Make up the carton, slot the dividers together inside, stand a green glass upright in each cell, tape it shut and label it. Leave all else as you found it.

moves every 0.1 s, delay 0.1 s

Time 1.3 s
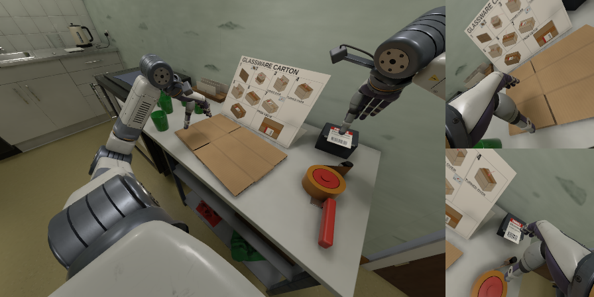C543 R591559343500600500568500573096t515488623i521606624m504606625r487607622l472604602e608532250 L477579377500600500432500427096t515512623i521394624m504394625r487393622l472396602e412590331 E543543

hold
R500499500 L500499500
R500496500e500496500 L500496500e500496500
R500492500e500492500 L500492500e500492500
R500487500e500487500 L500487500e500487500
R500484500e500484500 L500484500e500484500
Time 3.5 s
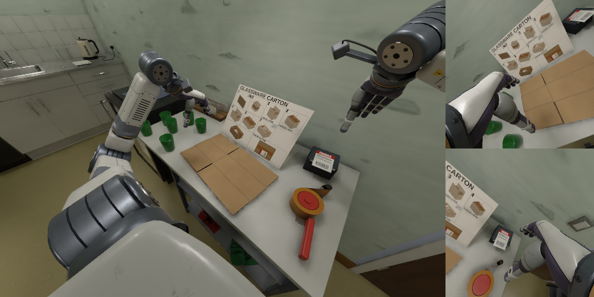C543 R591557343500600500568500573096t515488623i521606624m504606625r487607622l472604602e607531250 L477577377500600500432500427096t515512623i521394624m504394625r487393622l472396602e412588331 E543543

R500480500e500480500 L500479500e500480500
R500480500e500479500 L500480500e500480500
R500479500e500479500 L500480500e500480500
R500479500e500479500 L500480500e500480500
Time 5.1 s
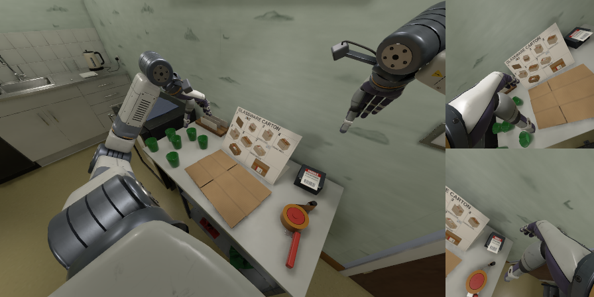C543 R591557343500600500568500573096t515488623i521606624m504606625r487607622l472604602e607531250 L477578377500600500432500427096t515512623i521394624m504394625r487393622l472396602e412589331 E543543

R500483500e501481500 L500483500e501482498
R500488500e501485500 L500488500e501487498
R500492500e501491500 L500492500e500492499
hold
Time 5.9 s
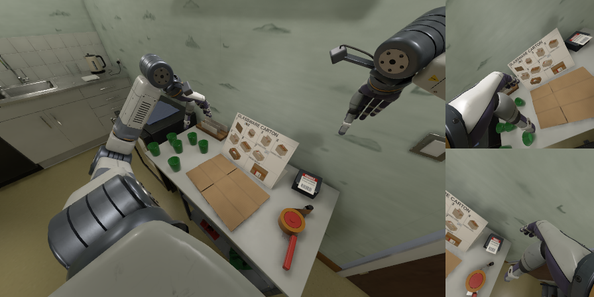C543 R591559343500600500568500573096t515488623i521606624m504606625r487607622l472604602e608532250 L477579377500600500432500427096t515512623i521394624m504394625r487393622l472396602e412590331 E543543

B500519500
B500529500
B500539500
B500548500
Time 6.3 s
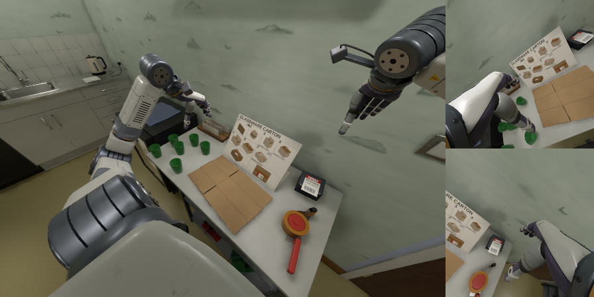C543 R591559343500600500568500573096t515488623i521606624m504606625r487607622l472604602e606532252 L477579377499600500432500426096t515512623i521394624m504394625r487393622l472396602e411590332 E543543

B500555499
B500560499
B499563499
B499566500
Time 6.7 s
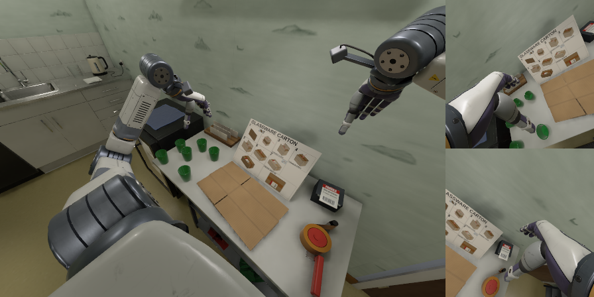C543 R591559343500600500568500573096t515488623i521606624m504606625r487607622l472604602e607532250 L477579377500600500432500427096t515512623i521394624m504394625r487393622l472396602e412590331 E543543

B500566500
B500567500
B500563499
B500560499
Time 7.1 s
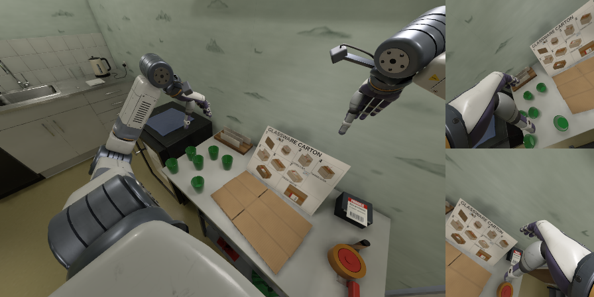C543 R591559343500600500568500573096t515488623i521606624m504606625r487607622l472604602e608532250 L477579377500600500432500427096t515512623i521394624m504394625r487393622l472396602e412590331 E543543

B499553500
B499547500
B500537500
B500528500
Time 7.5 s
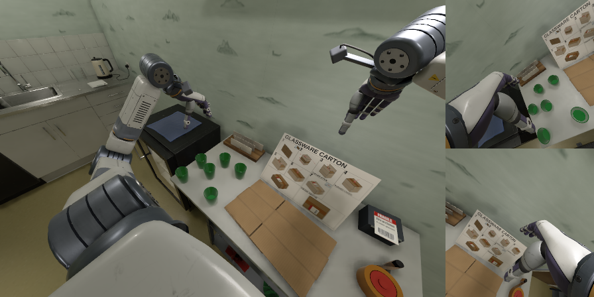C543 R591559342500600500568500573096t515488623i521606624m504606625r487607622l472604602e606532251 L477579377500600500432500427096t515512623i521394624m504394625r487393622l472396602e411590332 E543543

B500518500
B500509500
hold
hold
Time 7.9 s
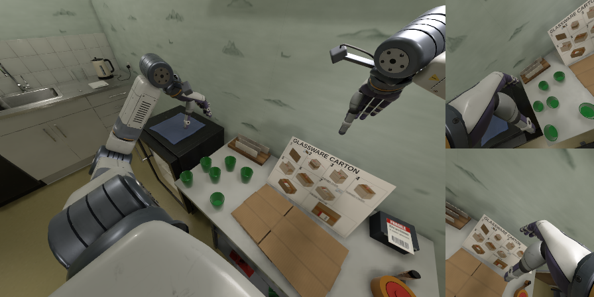C543 R591559342500600500568500573096t515488623i521606624m504606625r487607622l472604602e608532249 L477579377500600500432500427096t515512623i521394624m504394625r487393622l472396602e413590330 E543543

hold
hold
hold
hold
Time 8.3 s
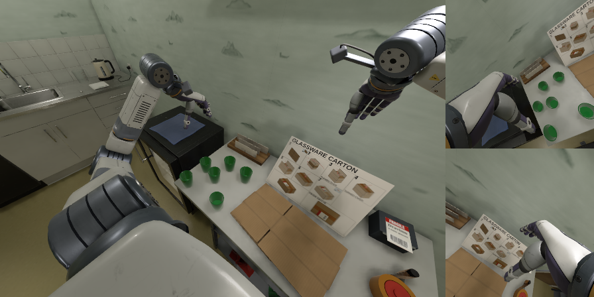C543 R591559343500600500568500573096t515488623i521606624m504606625r487607622l472604602e607532251 L477579377500600500432500427096t515512623i521394624m504394625r487393622l472396602e412590331 E543543

hold
hold
hold
E486505
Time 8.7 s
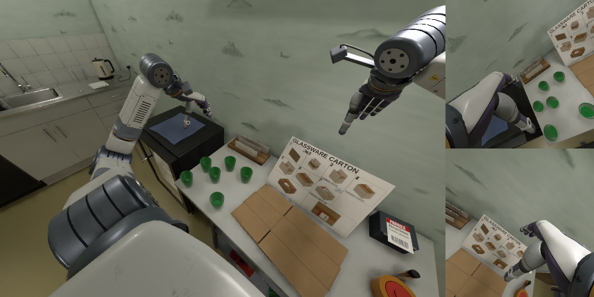C543 R591559343500600500568500573096t515488623i521606624m504606625r487607622l472604602e608532250 L477579377500600500432500427096t515512623i521394624m504394625r487393622l472396602e412590331 E543543

E459513
E426525
E398534
E383539
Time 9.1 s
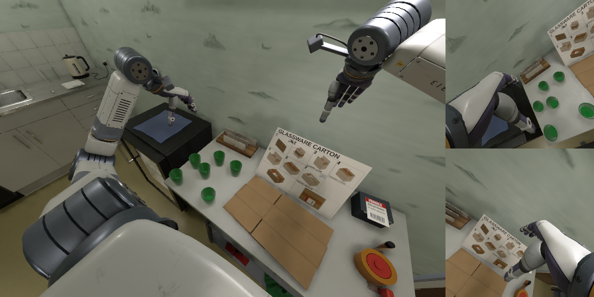C546 R574558355500600500557500582096t515488623i521606624m504606625r487607622l472604602e604531266 L456578373500600500443500418096t515512623i521394624m504394625r487393622l472396602e399589318 E534546

E384538
E403532
E437521
hold
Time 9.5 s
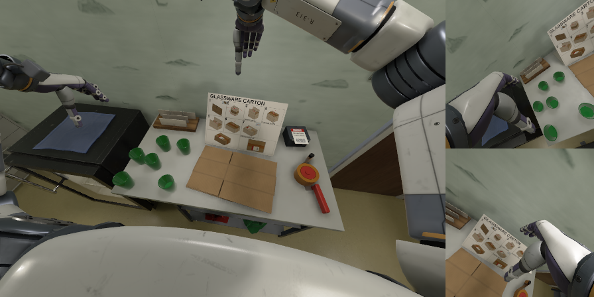C555 R508555377500600500512500599096t515488623i521606624m504606625r487607622l472604602e575528312 L395575338500600500488500401096t515512623i521394624m504394625r487393622l472396602e370586262 E506555

hold
hold
hold
hold
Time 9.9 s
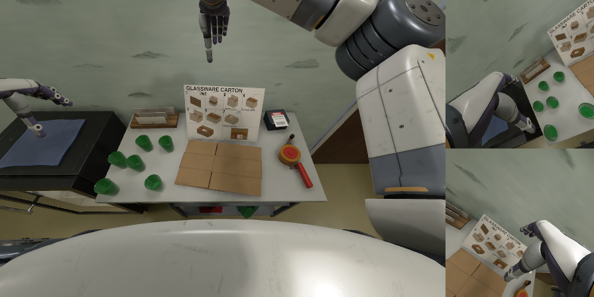C557 R492554378500600500501500600096t515488623i521606624m504606625r487607622l472604602e567528321 L385575326500600500499500400096t515512623i521394624m504394625r487393622l472396602e368585248 E500557

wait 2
B500494500
B500483500
B500475500
B500478500
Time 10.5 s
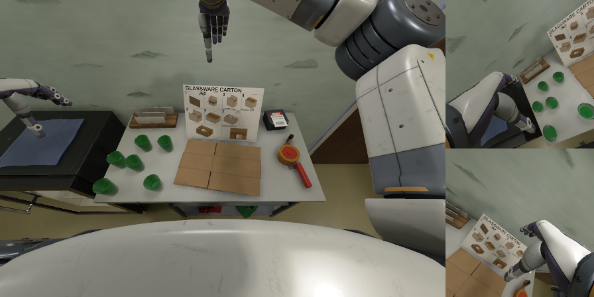C557 R492555378501600500500500600096t515488623i521606624m504606625r487607622l472604602e568528321 L385575326501600500500500400096t515512623i521394624m504394625r487393622l472396602e370585248 E500557

hold
hold
hold
hold
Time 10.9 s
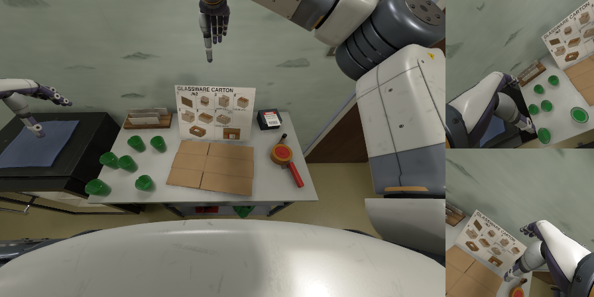C557 R492554378499600500501500600096t515488623i521606624m504606625r487607622l472604602e563528321 L384574326499600500500500400096t515512623i521394624m504394625r487393622l472396602e365585248 E500557

hold
hold
hold
hold
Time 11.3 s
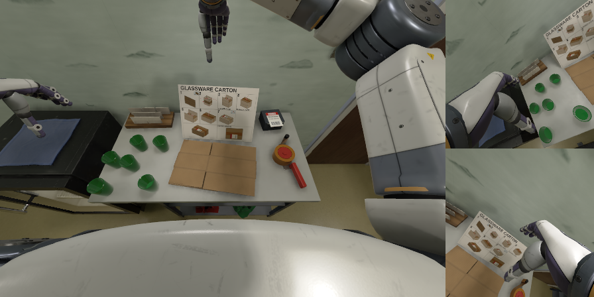C557 R492554378500600500500500600096t515488623i521606624m504606625r487607622l472604602e567527321 L385575326500600500500500400096t515512623i521394624m504394625r487393622l472396602e368585248 E500557

hold
hold
hold
hold
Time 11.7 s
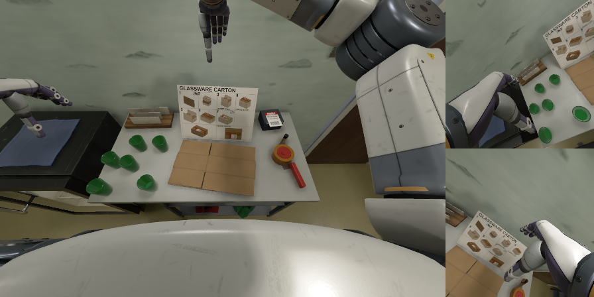C557 R492554378500600500500500600096t515488623i521606624m504606625r487607622l472604602e567528321 L385575326500600500500500400096t515512623i521394624m504394625r487393622l472396602e368585248 E500557

R502501500500500501500
R498504500499501503500
R491509499498501506500
R486514498497502509500e502509502
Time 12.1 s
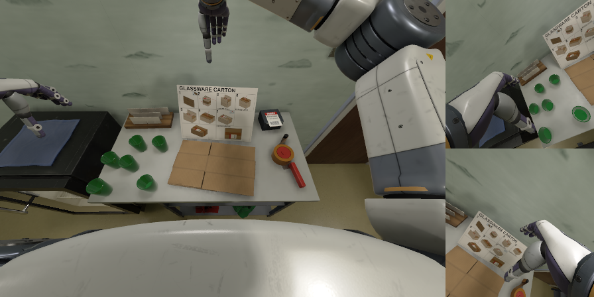C557 R491555378498600500501500600096t515488623i521606624m504606625r487607622l472604602e566528321 L384574326500600500500500400096t515512623i521394624m504394625r487393622l472396602e367585248 E500557

R484518496495503512500e503510502
R482521495494504515500e504512502
R479523493492505519500e504517503
R475525491490507521500e504520503
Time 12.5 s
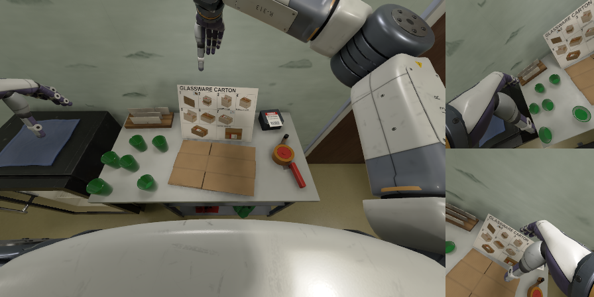C557 R485562376482598494504507600096t515488623i521606624m504606625r487607622l472604602e567532322 L384575326500600500500500400096t515512623i521394624m504394625r487393622l472396602e368585248 E500557

R472527489487509524500e505524503
R469528486484510526500e506524502
R469527483481512528500e505527502
R469525481478514529500e505529501
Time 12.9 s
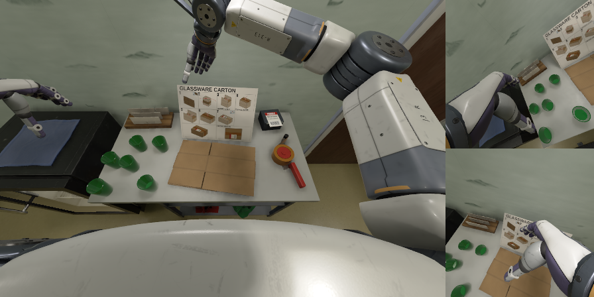C557 R474571372455588484510523597096t515488623i521606624m504606625r487607622l472604602e569541323 L384575326500600500500500400096t515512623i521394624m504394625r487393622l472396602e368586248 E500557

R469524478474516531500e506532500
R471521478470517531500e507535498
R473519477466519531500e508537496
R476516478462520531500e507536495
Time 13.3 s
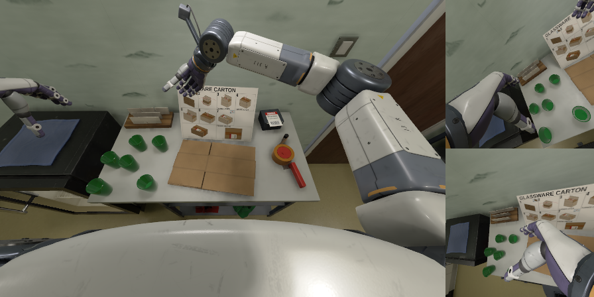C557 R458580362416547473510563577096t515488623i521606624m504606625r487607622l472604602e571554323 L384574326500600500500500400096t515512623i521394624m504394625r487393622l472396602e368585248 E500557

R479515479457521532500e508537493
R484513481453522532500e510539490
R489513484450522530500e509539488
R494514486447522529500e508539486
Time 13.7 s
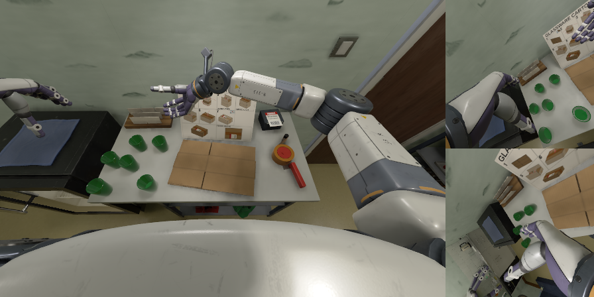C557 R449584354401493489490595529096t515488623i521606624m504606625r487607622l472604602e575569320 L384574326500600500500500400096t515512623i521394624m504394625r487393622l472396602e368585248 E500557

R499516489444521529500e509538484
R504518491441521529500e509539481
R508522493440520529500e508539479
R511525494440519529500e508538477
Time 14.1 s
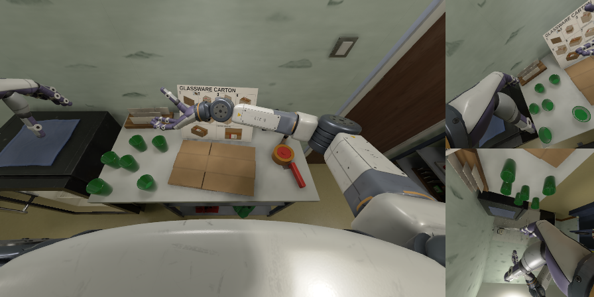C557 R448588352412464531456585472096t515488623i521606624m504606625r487607622l472604602e578584314 L384575326500600500500500400096t515512623i521394624m504394625r487393622l472396602e368585248 E500557

R514530494439518529500e508536475
R517534493439518529500e508535473
R519537490440518529500e508533472
R521540489443518529500e508530471
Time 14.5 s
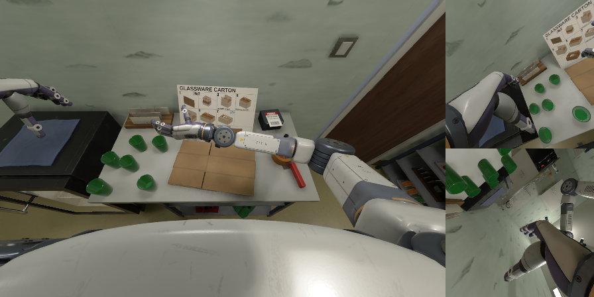C557 R455602351443488581418507443096t515488623i521606624m504606625r487607622l472604602e581599304 L384575326500600500500500400096t515512623i521394624m504394625r487393622l472396602e368585248 E500557

R522541486446518529500e507527471
R523542484448519528500e507525471
R523542481450520527500e507523471
R523541480454520526500e506520472
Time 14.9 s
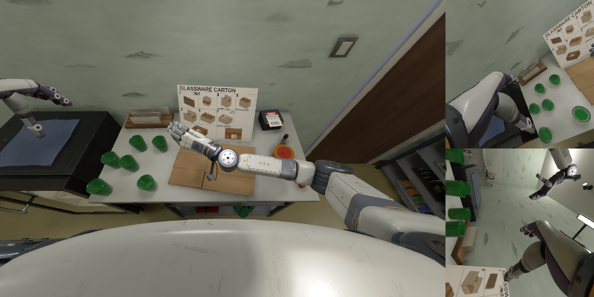C557 R464621345460537584420442487096t515488623i521606624m504606625r487607622l472604602e584610292 L384575326500600500500500400096t515512623i521394624m504394625r487393622l472396602e368585248 E500557

R522540478458520525500e506517473
R523539476461521524500e506515473
R522536475465521521500e505513475
R521533474468521518500e504512477
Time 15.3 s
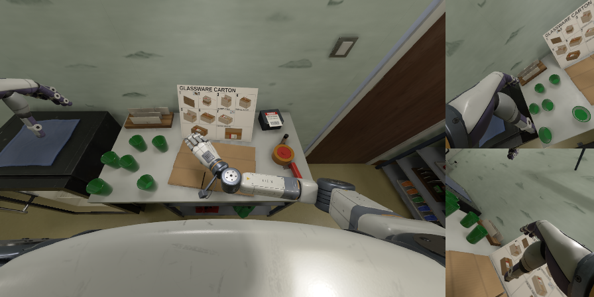C557 R474638336462569562450428549096t515488623i521606624m504606625r487607622l472604602e587617281 L384575326500600500500500400096t515512623i521394624m504394625r487393622l472396602e368585248 E500557

R520531475472520516500e504510479
R518527475475519515500e504508480
R517524477478517513500e503507482
R515520479482515510500e503506484
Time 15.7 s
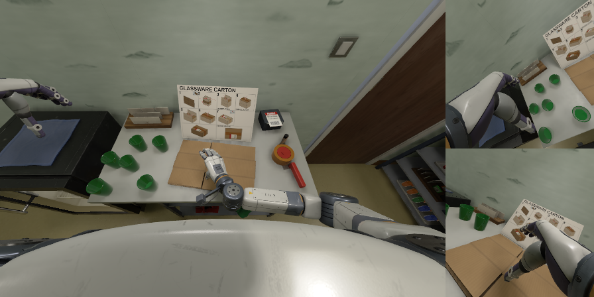C557 R482651324458580542485448584096t515488623i521606624m504606625r487607622l472604602e589621272 L384575326500600500500500400096t515512623i521394624m504394625r487393622l472396602e368585248 E500557

R513517482485514508500e502504487
R511513485488511506500e501503490
R508510488491509504500e501502492
R506507491494506503500e501502494
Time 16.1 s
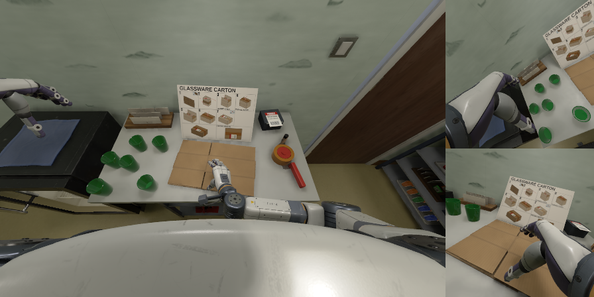C557 R487659316454583532508468594096t515488623i521606624m504606625r487607622l472604602e590623266 L384575326500600500500500400096t515512623i521394624m504394625r487393622l472396602e368585248 E500557

R503504495496503502500
hold
hold
L503502501
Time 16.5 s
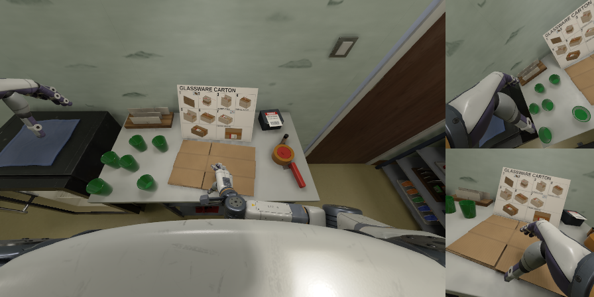C557 R489661314453584529515475596096t515488623i521606624m504606625r487607622l472604602e590624265 L384575326500600500500500400096t515512623i521394624m504394625r487393622l472396602e368585248 E500557

L516513507499501500500e496491494
L531525513498503500500e494487493
L540531516497504501500e495488500
L542532517497504500500t500499500r500502500l500501501e497491508
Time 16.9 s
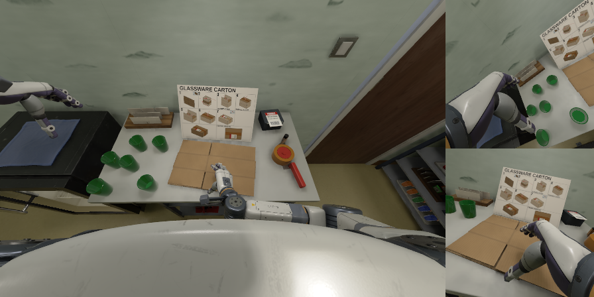C557 R489661314454584529514474596096t515488623i521606624m504606625r487607622l472604602e590624265 L391580329500600498498498400096t515512623i521394624m504394625r487393622l472396602e367583246 E500557

L542532518498503500500t500494502i500503501m500502500e499493514
R500500500 L542533518498503500500t500499500i500501500m500501500r500502500e502499520
L542532518498503500500i500501500m500502500e509510528
L541532518498504500500t500502500e516522532
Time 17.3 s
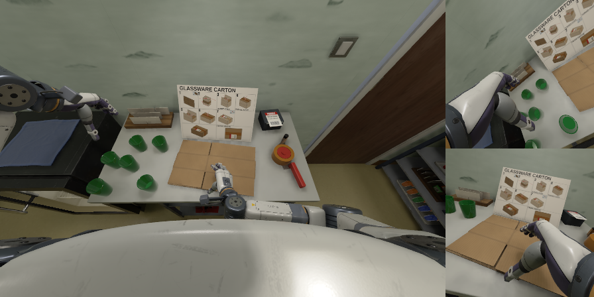C557 R489661314454584529514474596096t515488623i521606624m504606625r487607622l472604602e590624265 L407593335499600494493494400096t515509624i521396625m504395625r488395622l472397603e366580251 E500557

L542532518498504500500
L542533517497503500500t500497501i500503501m500503500r500502500l500502501
L542532517497503500500t500497501
L541532517497504500500i500502501r500502500
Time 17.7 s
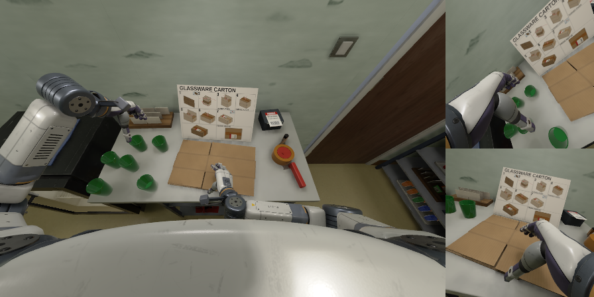C557 R489661314454584529514474596096t515488623i521606624m504606625r487607622l472604602e590624265 L424606342498600490488490401096t515510624i521396625m504396625r488396622l472397603e374590265 E500557

L541532517498504501500
L541533517498503501500
L541532517498503500500
L541532517498504500500t500498500i500503500m500502500r500503500
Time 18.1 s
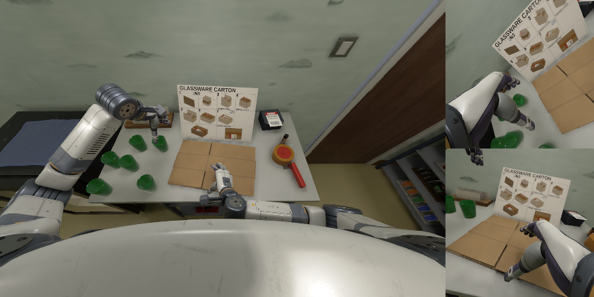C557 R489661314454584529514474596096t515488623i521606624m504606625r487607622l472604602e590624265 L441619349496599486483486402094t515508624i521398626m504398625r488398622l472399604e386600276 E500557

L542532517498504500500t500493501i500502500l500502501
L541532517497503500500t500498500m500502500r500502500l501500500
L542532518497503500500t500492501i500503500m500503500l500501501
L541533517498503501500t500502499i500501500m500501500
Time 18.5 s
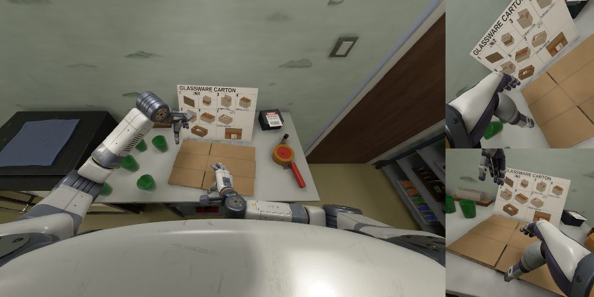C557 R489661314454584529514474596096t515488623i521606624m504606625r487607622l472604602e590624265 L458632356495598483479482404087t515503625i521401626m504400625r488400622l472400604e400606284 E500557

L541532517498504501500
L541532517498504500500t500503499i500499500m500501500r500503500l500503502
L541532518498503500500t500495501i500503500m500502500
L541532517498503500500t500498500i500502500
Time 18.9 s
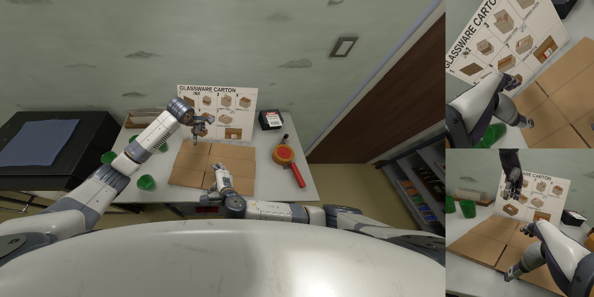C557 R489661314454584529514474596096t515488623i521606624m504606625r487607622l472604602e590624265 L475645363493598479474478406087t515504624i521402626m504402625r488401622l472401605e415610292 E500557

L541532517498503500500t500492501i500503500m500502500
L539530516498503500500t500502500i500499500m500501500
L525520510499502500500i500500499
L510507504t500504499
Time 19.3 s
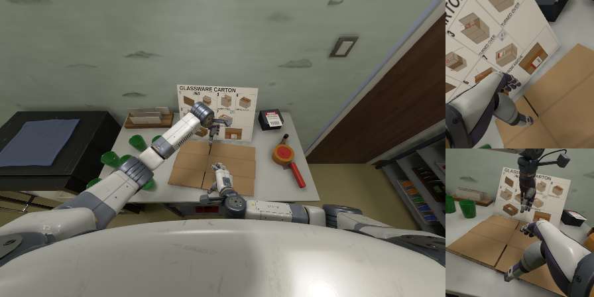C557 R489661314454584529514474596096t515488623i521606624m504606625r487607622l472604602e590624265 L489657368492597476470474408079t515499625i521405626m504404625r488403621l472403606e432610298 E500557

hold
Li500499500
hold
R501505500t500502501i500499500m500499500r500496500l500497501 L500505500
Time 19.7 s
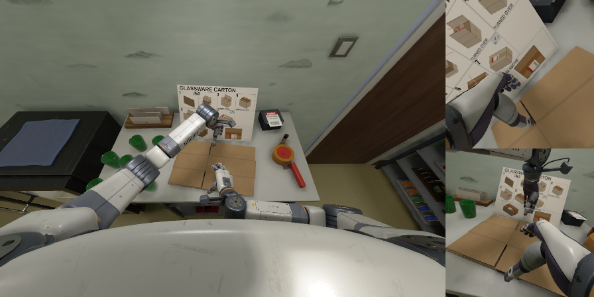C557 R489661314454584529514474596096t515488623i521606624m504606625r487607622l472604602e590624265 L494660370492597475469474408083t515502624i521404625m504404625r488403621l472403606e435610298 E500557

R501513500t500508502i500496501m500498500 L500514500
R500520500500501499500t500504501i500494501m500495500r500495500l500498501 L500520499
R499522500t500504501i500495501m500495500r500496500l500498502 L500522499
R499522500t500504500i500494500m500495500r500495500l500494503e496502498 L500522499
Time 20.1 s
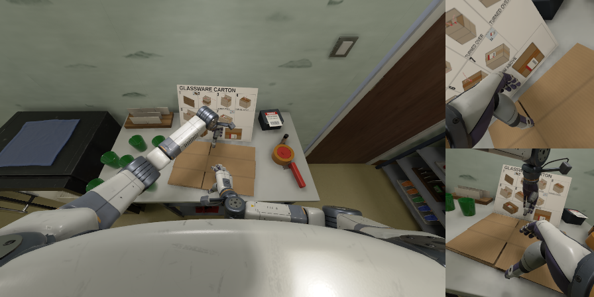C557 R489665314454584530515474596095t515493625i521602625m504604625r488602622l472602603e589624263 L493665370492597475469474408084t515503624i521404625m504404625r488403621l472403606e435611297 E500557

R500522500i500495500m500495500r500495500e497501499 L500523500
R500522500t500504500i500496500m500495500r500495500l500495502e496502498 L500523500
R500522499t500503500i500495500m500495500r500495500l500498501e495503496 L500523499
R500517500501500500500t500504500m500495500r500495500e496502497 L500517499
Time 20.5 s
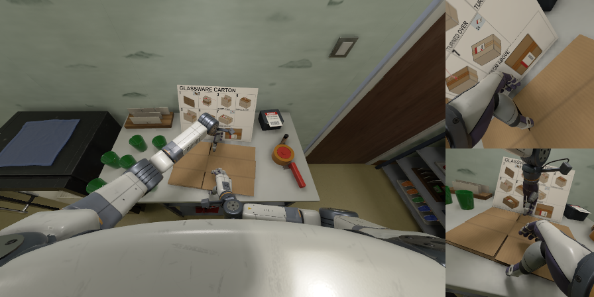C557 R489673314455584530515474595084t515497625i521595625m504598625r488597622l473593608e588625262 L494673370492597475469474409084t515503624i521404625m504404625r488403622l472403606e437613296 E500557

Rm500495500 L500508500
R501505500t499500500m500499500
Rt498505500i500496500m500499500 Lm500498500
Rt498511500i500493500m500497500
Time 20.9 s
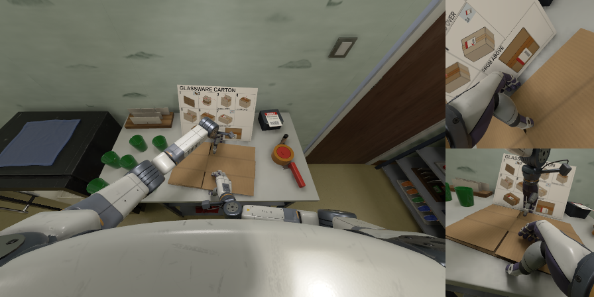C557 R489678314454584530515474595076t517501625i521591625m504592625r488592622l473592608e587626263 L494678370492597476469475408083t515503624i521404625m504406625r488404622l472403606e438613296 E500557

Rt498519500i500491500m500495500 L499502500m500497500
R500503504t497499500i500503500m500499500 L499501498
R501501507 L498500495m500496500
R501499509t498488499 L498499493
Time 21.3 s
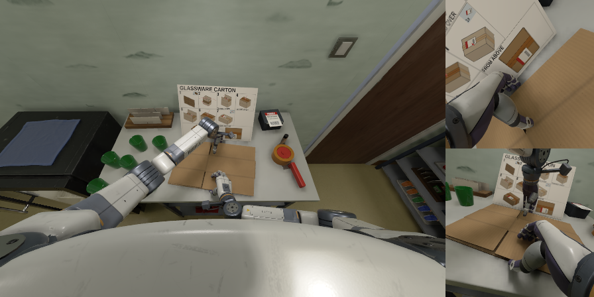C557 R489678314454584531515473595060t516512625i521584625m504589625r488592621l473592608e587626262 L494678370492597476469475408083t515503624i521404625m504405625r488404622l472403606e438614296 E500557

R501498508t497491499 L498497493
R501492504502500499500t497493499 L499492495
R501485501505500499500 L500486498i500503501m500502500
R500483498509500499500t498501500 L500485499i500504501
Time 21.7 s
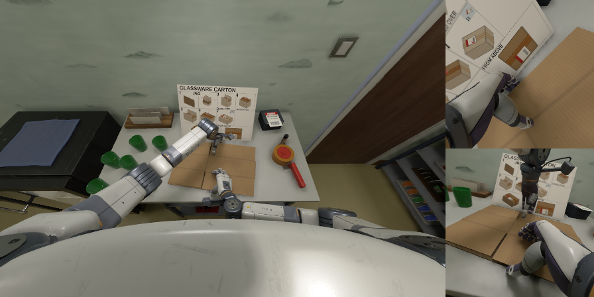C557 R489677316455584531515473595077t515498624i521590625m504591625r488591622l473592608e587625263 L493677367492597476469474408086t515503624i521401625m504402625r488404622l472403606e436615293 E500557

R500486496512500498500t499503500e499502497 L500488499i500505501
R499489495515500498500t499504500e497503496 L500493499
R499491496518500497500t500505500e495504494 Li500505501
R499494495519500497500t500506500e493504493
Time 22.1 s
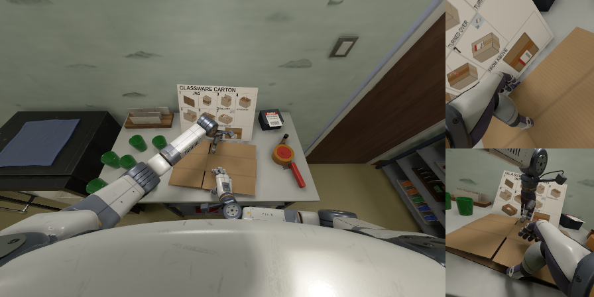C557 R489670315457579543514458590078t514497624i521590625m504591625r488591622l473592608e587626261 L493671367492597476469474408085t515503624i521402625m504403625r488404622l472403606e434614294 E500557

R499495495520500497500t500506500 Li501506501
R499495495520500498500t500507500 Lm500501500
R500495497520500498500 L501502499i501507501
R500496500519501497500t499507501 L501504500i500508501
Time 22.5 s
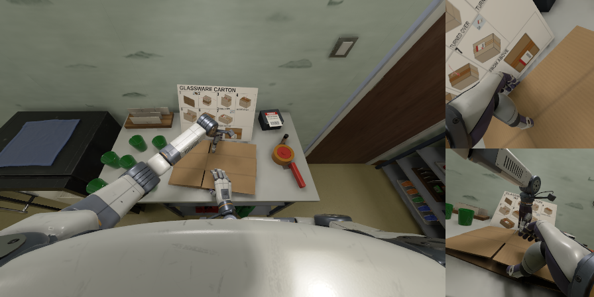C557 R489668314460566563511436576075t515500624i521590625m504591625r488591622l473592608e584628259 L493671367492597476469474408085t515503624i521401625m504403625r488404622l472403606e435614294 E500557

R500496504518501497500 L501507501499501501500
R501496507514500498500 L501508504496501501500i500509501
R501496508509500499500t500504500r500496500l500497501 L502507507495500501500i500505501
R501495509t500505500i500497500m500498500r500494500l500495501 L501504506495500501500
